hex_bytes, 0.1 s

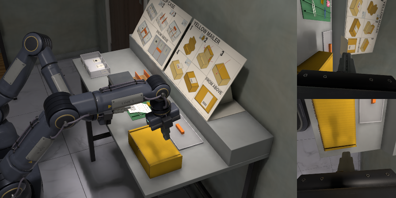R 67 896 1019, 16 98 7, 90 -18 40, 0. L -85 926 1228, 91 14 39, 13 -99 6, 0. Base. Camera 1073, 0 58 81, 100 0 0

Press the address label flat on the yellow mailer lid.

808806808800800800FFF6877F7817804812800FFF800800800
